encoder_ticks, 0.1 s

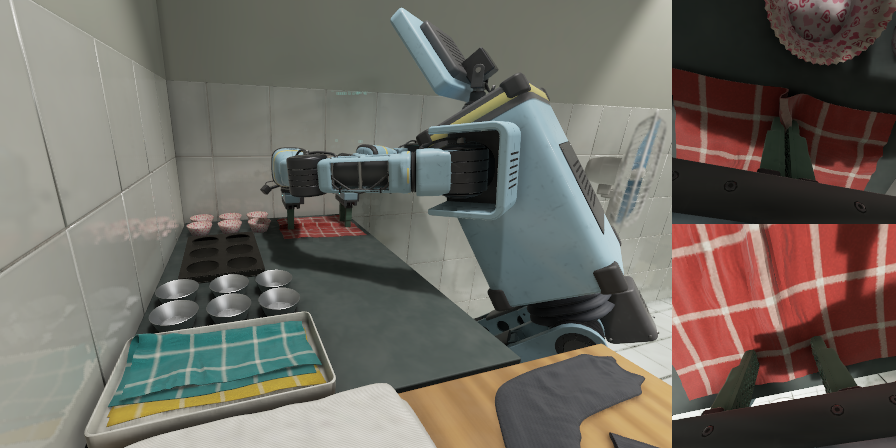R joints 118 6 -92 79 85 -87 18, 532 26 15, 1 0 -100, 82 -57 1, 55. L joints 116 25 -87 66 -96 87 -85, 644 188 13, 0 0 -100, 82 -58 0, 2. Torso joints 319. Base. Camera -128 909 357, 59 -75 -30, -78 -63 3
3392,2117,1000,2943,3020,1063,2252,55,3370,2331,1057,2793,959,3043,1085,2,319,0,0,2048

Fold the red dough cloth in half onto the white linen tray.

3388,2116,998,2939,3017,1066,2249,55,3368,2330,1056,2791,959,3041,1083,0,319,0,0,2048
